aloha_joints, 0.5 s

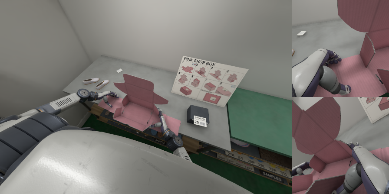R joints -11 12 -36 92 122 -17 -39, 373 92 893, 2 99 -15, 100 -1 5, 96, tips 15 -36 106, 21 130 107, 4 130 108, -13 131 105, -31 126 81. L joints -23 62 -5 90 116 -32 -28, 409 403 874, -1 -55 -83, -100 4 -2, 76, tips 15 -1 124, 21 -92 125, 4 -92 125, -11 -99 121, -28 -94 108. Torso joints 832. Base. Head 21 56. Camera 113 23 1532, 53 20 -82, 35 -94 0
[-0.395, 1.087, -0.084, 1.576, 2.021, -0.565, -0.484, 0.79, 0.015, -0.001, 0.124, 0.021, -0.092, 0.125, 0.004, -0.092, 0.125, -0.011, -0.099, 0.121, -0.028, -0.094, 0.108, -0.186, 0.208, -0.634, 1.599, 2.132, -0.295, -0.681, 1.00, 0.015, -0.036, 0.106, 0.021, 0.130, 0.107, 0.004, 0.130, 0.108, -0.013, 0.131, 0.105, -0.031, 0.126, 0.081, 0.832, 0.000, 0.000, 0.000, 0.359, 0.971]

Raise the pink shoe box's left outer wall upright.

[-0.446, 1.099, -0.056, 1.596, 2.033, -0.563, -0.481, 0.79, 0.015, -0.001, 0.124, 0.021, -0.092, 0.125, 0.005, -0.092, 0.125, -0.014, -0.085, 0.122, -0.028, -0.094, 0.108, -0.207, 0.153, -0.581, 1.524, 2.184, -0.381, -0.701, 1.00, 0.014, -0.036, 0.106, 0.021, 0.129, 0.108, 0.004, 0.130, 0.108, -0.013, 0.131, 0.105, -0.036, 0.129, 0.074, 0.831, 0.000, 0.000, 0.000, 0.359, 0.971]
